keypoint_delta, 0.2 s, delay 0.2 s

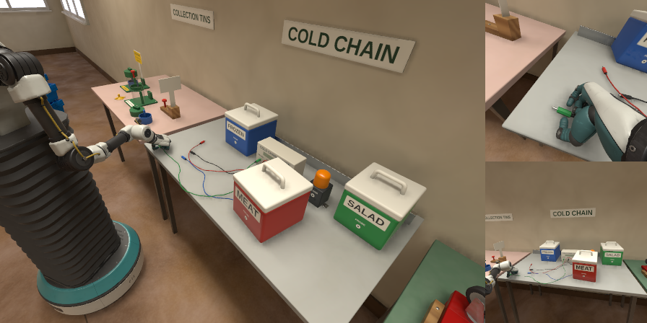R -433 775 1148, -23 93 30, 79 0 62, 14, tips 17 26 106, 17 68 108, 6 44 74, -10 40 67, -21 39 60. Base. Camera 771, 2 60 80, 100 -4 0

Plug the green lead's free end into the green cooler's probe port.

R500502499506501504493501494t500505500i500495500m500500501r499500500l500500500 B500500500
